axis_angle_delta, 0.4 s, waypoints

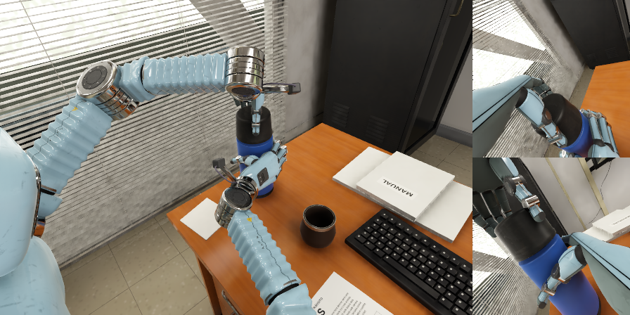R 691 149 142, 15 94 -30, 99 -15 4, 102, tips 14 28 126, 25 146 127, 6 148 126, -10 148 122, -27 142 107. L 700 142 256, 0 1 -100, -62 -78 -1, 93, tips 16 -32 129, 25 -141 127, 7 -141 127, -11 -141 122, -27 -143 106. Camera 294 -348 618, 45 66 -61, 78 -61 -9

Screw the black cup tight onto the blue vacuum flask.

right position: 0.0 0.1 -0.5; rotation: 0.73 -0.56 0.38 0.7; gripper: 8.6; thumb: 0.0 2.5 0.3; index: -0.2 -2.5 0.3; middle: 0.0 -1.4 0.1; ring: -0.1 -0.3 0.1; little: 0.2 -0.5 0.2
left position: -0.3 0.0 -0.2; rotation: -0.01 0.01 -1.00 17.4; gripper: 8.2; thumb: 0.0 -1.4 0.2; index: -0.1 1.0 0.1; middle: 0.0 0.5 0.0; ring: 0.0 0.5 0.0; little: 0.0 0.4 0.0
